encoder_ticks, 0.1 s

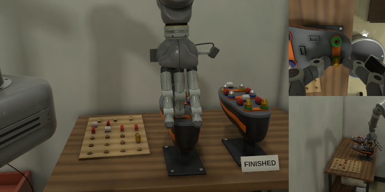R joints -19 38 -46 117 24 50 92, 497 -164 177, -4 -3 -100, -91 -41 5, 24, tips 0 -26 175, 30 111 169, 0 22 178, -30 111 168. Torso joints 791. Base. Camera -159 -379 427, 86 40 -30, 41 -91 -3
1831,2484,1522,3377,2322,2615,3098,24,0,-26,175,30,111,169,0,22,178,-30,111,168,791,0,0,2048

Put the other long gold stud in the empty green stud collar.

1831,2485,1523,3377,2321,2615,3097,25,0,-25,176,30,121,160,0,24,178,-30,117,163,791,0,0,2048
